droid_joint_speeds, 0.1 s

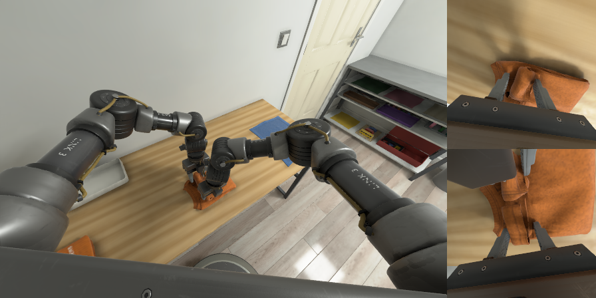R joints 75 -6 -108 86 -60 -16 139, 422 93 42, 4 22 -98, 65 -74 -14, 50. L joints 83 14 -117 81 -67 4 20, 501 162 41, -15 6 -99, 65 -75 -15, 50. Torso joints 773. Base. Head 5 50. Camera 128 5 705, 64 6 -77, 9 -100 0

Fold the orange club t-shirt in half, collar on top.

[-0.09, 0.02, 0.05, 0.02, 0.11, 0.02, -0.04, 0.54, 0.00, 0.04, -0.02, 0.11, -0.10, 0.00, 0.06, 0.54, 0.000, 0.000, 0.000, 0.00, 0.00, 0.00]
